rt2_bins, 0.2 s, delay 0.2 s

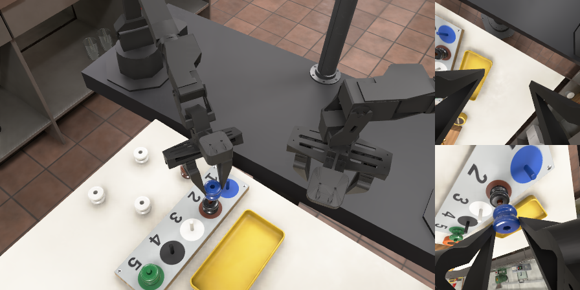R 350 -21 101, 28 42 -86, -84 54 0, 34. L 285 172 198, -2 4 -100, -17 98 5, 66. Camera 682 208 768, -51 -33 -80, -55 84 0

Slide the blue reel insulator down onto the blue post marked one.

0 116 129 125 128 128 133 163 128 128 128 128 128 128 0
